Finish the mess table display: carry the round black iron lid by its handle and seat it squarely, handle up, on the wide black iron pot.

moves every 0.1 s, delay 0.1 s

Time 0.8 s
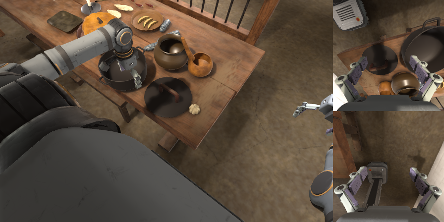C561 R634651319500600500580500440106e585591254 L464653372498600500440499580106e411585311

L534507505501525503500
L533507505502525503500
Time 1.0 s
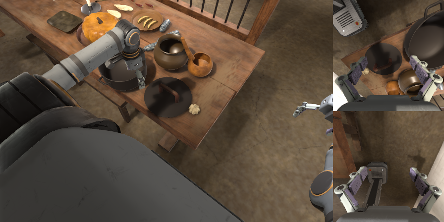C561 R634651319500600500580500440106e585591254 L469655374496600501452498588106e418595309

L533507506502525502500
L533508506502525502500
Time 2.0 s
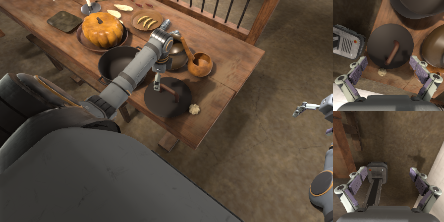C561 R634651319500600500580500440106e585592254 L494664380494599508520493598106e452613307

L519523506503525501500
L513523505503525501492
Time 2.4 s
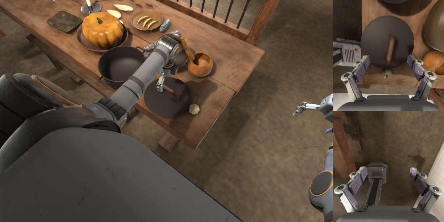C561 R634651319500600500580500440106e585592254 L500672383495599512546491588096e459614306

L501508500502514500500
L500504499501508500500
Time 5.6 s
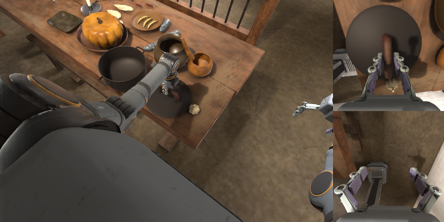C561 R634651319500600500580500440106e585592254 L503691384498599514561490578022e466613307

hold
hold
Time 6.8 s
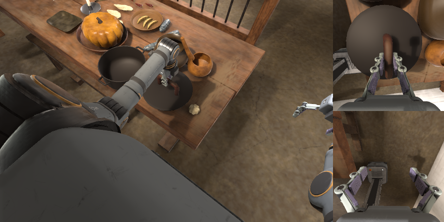C561 R634651319500600500580500440106e585592253 L502670385498599514561490578021e460614306

L481431511
L467443519
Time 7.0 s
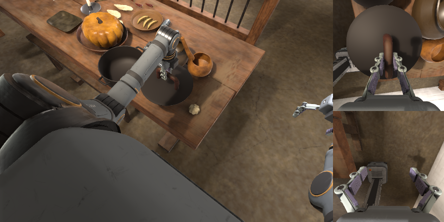C561 R634651319500600500580500440106e585592253 L500659385498599514562490578021e458613308

L452462527
L442477532
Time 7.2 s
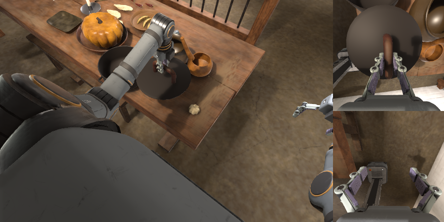C561 R634651319500600500580500440106e584592253 L495651389499599514562489578021e453610311

L437488535
L436492535
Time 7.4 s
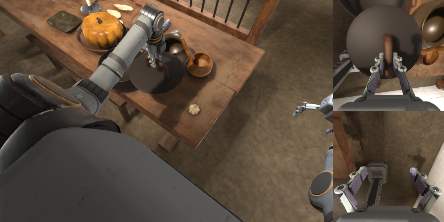C562 R634651319500600500580500440106e585592253 L486649394499599514562489578021e447606315

L437493535501499501500
L438493535
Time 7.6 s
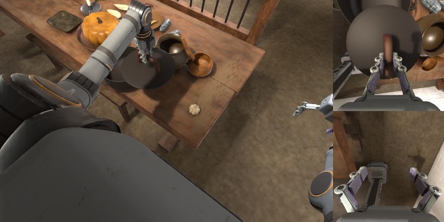C562 R634651319500600500580500440106e585592253 L476649400499599514562489578021e441601318

L438493535
L438495534
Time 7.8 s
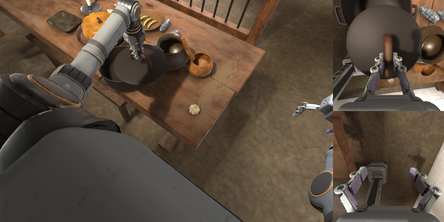C562 R634651318500600500580500440106e585592252 L467649406500599514562489578021e437597320

L441498532
L447503528
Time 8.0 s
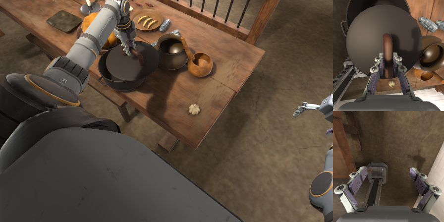C562 R634651318500600500580500440106e585592252 L457649412499599514561489578021e436593323

L457508522
L469512515
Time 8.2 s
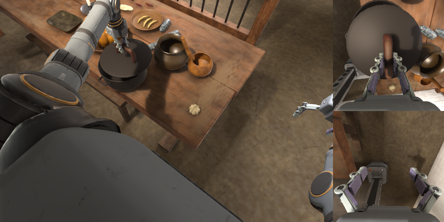C562 R634651318500600500580500440106e585592252 L448651417499599514561489578021e437590326

L481512508
L491510502
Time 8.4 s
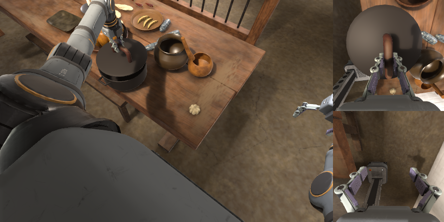C562 R634651318500600500580500440106e585592252 L443654420499599515561489578021e439588328

hold
hold
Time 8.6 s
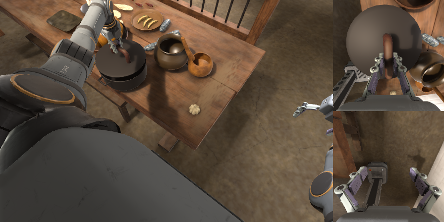C562 R634651318500600500580500440106e585592252 L441657420499599515561489578021e442586330

hold
L501494496
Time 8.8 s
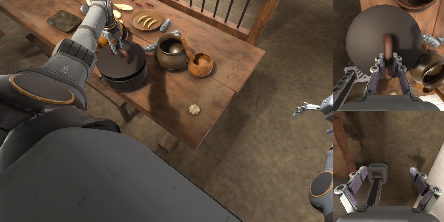C562 R634651318500600500580500440106e585592252 L441657421499599515561489578021e442586331

hold
hold
hold
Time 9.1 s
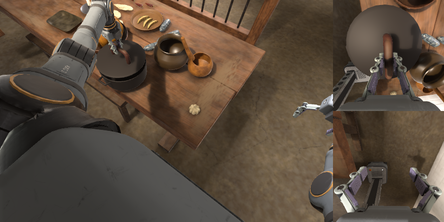C562 R634651318500600500580500440106e585592252 L441658421499599515561489578021e443586331

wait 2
L501495495
L501497494
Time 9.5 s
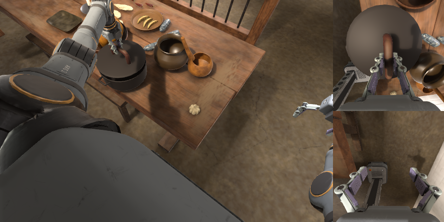C562 R634651318500600500580500440106e585592252 L441658421499599515561489578021e443586331

L501499494
L501499493
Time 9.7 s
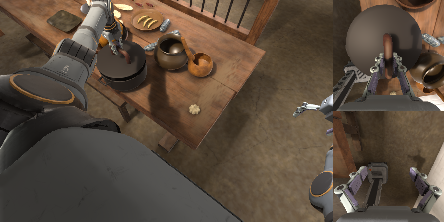C562 R634651318500600500580500440106e585592252 L441658420499599515561489578021e443586331

L501500494
L501500495
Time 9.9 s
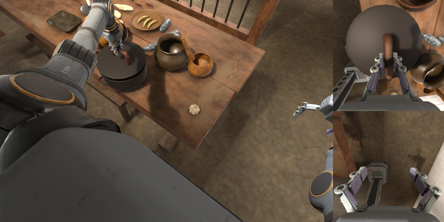C562 R634651318500600500580500440106e585592252 L441659420499599515561489578021e443587330

L501500496
L501500496
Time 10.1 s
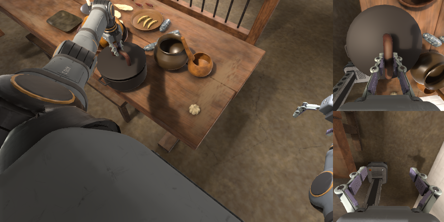C562 R634651318500600500580500440106e585592252 L441660420499599515561489578021e443587330

L501500496
L500501496
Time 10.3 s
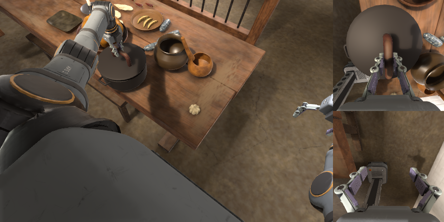C562 R634651318500600500580500440106e585592252 L442661420499599515561489578021e444587331

L501501496
L501501496
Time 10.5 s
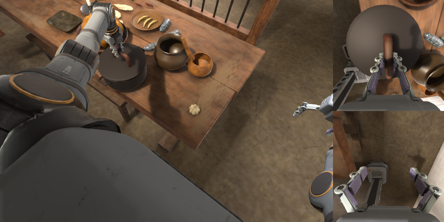C562 R634651318500600500580500440106e585592252 L441663420498599515561489578021e444587331

L501500496
L501501496
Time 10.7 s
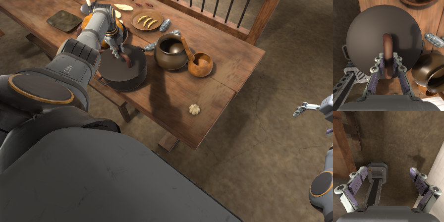C562 R634651318500600500580500440106e585592252 L441664420498599515561489578021e445586331

L500503496
L501494496
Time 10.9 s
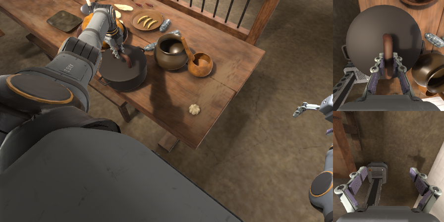C561 R634651318500600500580500440106e585592253 L441664420498599515561489578021e446586332

hold
hold
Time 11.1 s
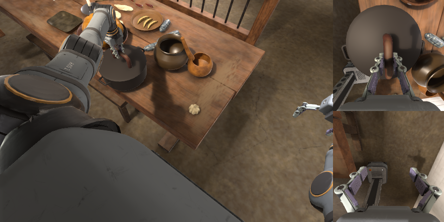C561 R634651319500600500580500440106e585592253 L441664421498599515561489578021e447585334

hold
hold
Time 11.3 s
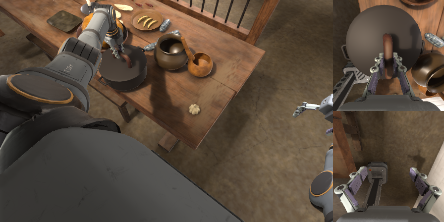C562 R634651319500600500580500440106e585592253 L442664420498599515561489578021e446586332

hold
L500494496500500500522
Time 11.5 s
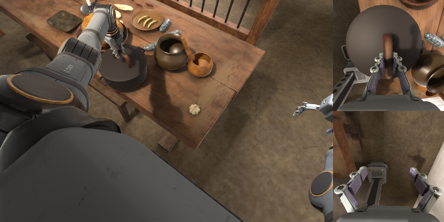C562 R634651318500600500580500440106e585592253 L442664420498599515561489578021e445586332

L500497496
hold
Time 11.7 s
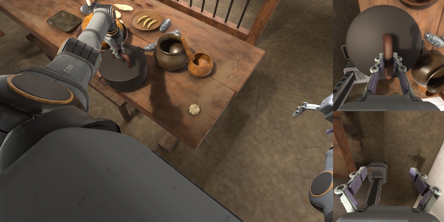C562 R634651318500600500580500440106e585592253 L442664420499599515561489578021e445586332

hold
hold
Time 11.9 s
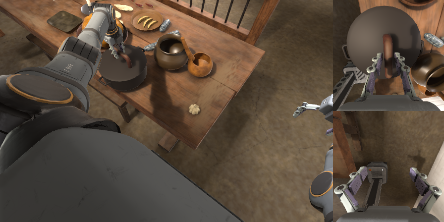C561 R634651319500600500580500440106e585592253 L441663421499599515561489578039e446586333

hold
L500499497500500500526
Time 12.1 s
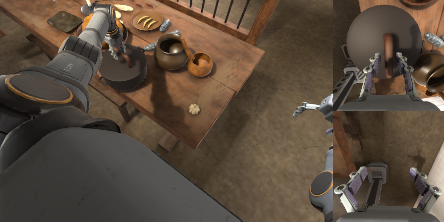C561 R634651319500600500580500440106e585592254 L441664421499599515561489578043e446585333

L500493496
L500483494500500500540
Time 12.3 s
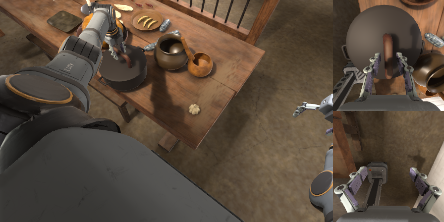C561 R634651319500600500580500440106e585592253 L441664420499599515561489578044e446586333

L500469493500500500539
L500457491500500500540
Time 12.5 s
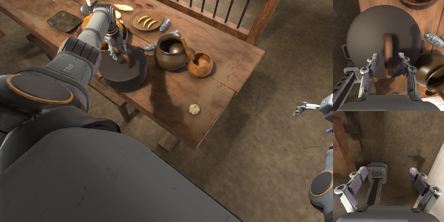C561 R634651319500600500580500440106e585592253 L441663420499599515561489578059e445586332

L500449490500500500533
L501447489500500500521
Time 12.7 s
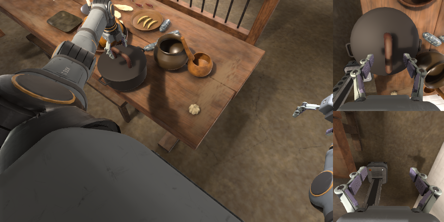C561 R634651319500600500580500440106e585592253 L441657420498599515561489578086e440588330

L501453490
L501463491
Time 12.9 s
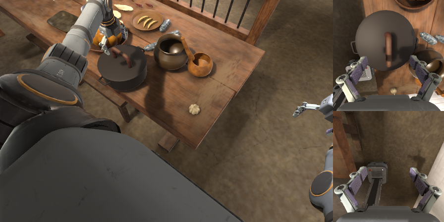C561 R634651319500600500580500440106e585592253 L442649418498599515561489578106e435587328

L501475494
hold
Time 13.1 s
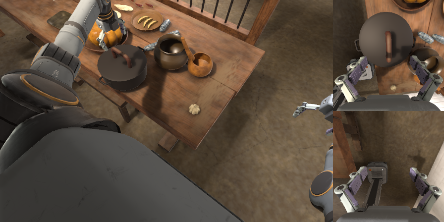C561 R634651319500600500580500440106e585591254 L442642417498599515561489578106e432586327

hold
hold
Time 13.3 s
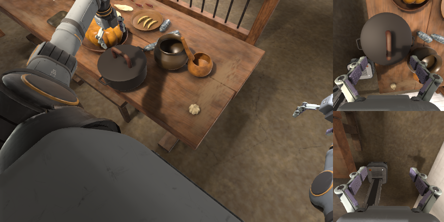C561 R634651319500600500580500440106e585591254 L442639417498599515561489578106e430585327

hold
hold
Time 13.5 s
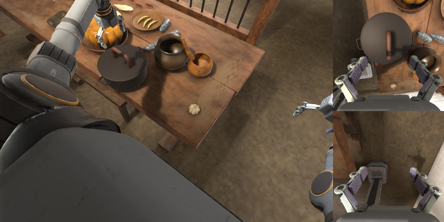C561 R634651319500600500580500440106e585591253 L442639417498599515561489578106e430585327

hold
L500498497
L500498496
hold
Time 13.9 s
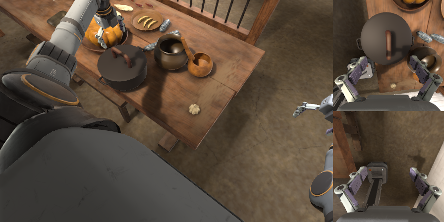C561 R634651319500600500580500440106e585592253 L442639417498599515561489578106e430585327

L500498497
hold
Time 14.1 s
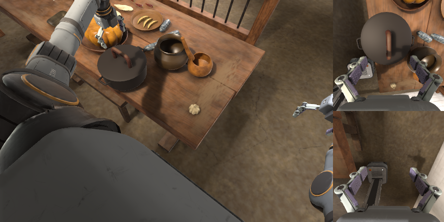C561 R634651319500600500580500440106e585592253 L442639416498599515561489578106e430585327

hold
hold
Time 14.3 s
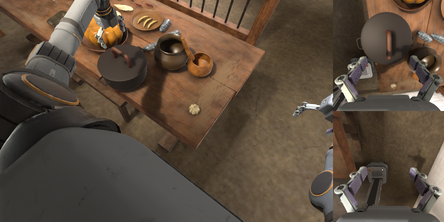C561 R634651319500600500580500440106e585592253 L442639416498599515561489578106e430585327

hold
hold
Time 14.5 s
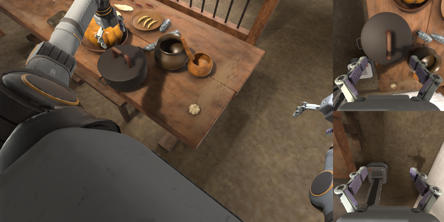C561 R634651319500600500580500440106e585592253 L442639416498599515561489578106e430585327

hold
hold
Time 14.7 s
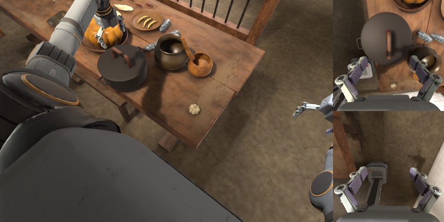C561 R634651319500600500580500440106e585592253 L442639416498599515561489578106e430585327

hold
hold
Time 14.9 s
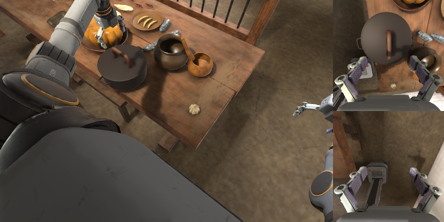C561 R634651319500600500580500440106e585592253 L442639416498599515561489578106e430585327

done
